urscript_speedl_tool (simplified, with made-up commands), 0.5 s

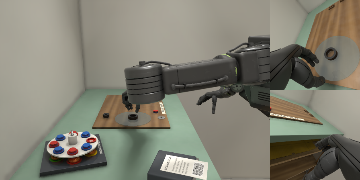R 370 417 1116, -35 93 -3, -58 -20 79, 81, tips 13 -10 103, 18 89 104, 3 90 105, -11 90 102, -24 88 86. L -10 344 914, 0 100 -1, 62 0 -79, 34, tips 13 -16 105, 20 -63 106, 5 -63 105, -8 -34 56, -18 -33 50. Base. Camera 430, 0 27 96, 100 1 0

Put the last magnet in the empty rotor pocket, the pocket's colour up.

right: speedl(in_tool([-0.001, 0.000, 0.000, 0.00, 0.00, 0.00]), a=5)
right: rq_move(0)
right: set_thumb([0.000, 0.000, 0.000])
right: set_index([0.000, 0.000, 0.000])
right: set_middle([0.000, 0.000, 0.000])
right: set_ring([0.000, 0.000, 0.000])
right: set_little([0.000, 0.000, 0.000])
left: speedl(in_tool([0.219, -0.078, 0.023, -0.02, 0.00, 0.52]), a=5)
left: rq_move(149)
left: set_thumb([0.000, 0.000, 0.000])
left: set_index([0.000, 0.000, 0.000])
left: set_middle([0.000, 0.000, 0.000])
left: set_ring([0.000, 0.000, 0.000])
left: set_little([0.000, 0.000, 0.000])
set_base([0.000, 0.000, 0.000])
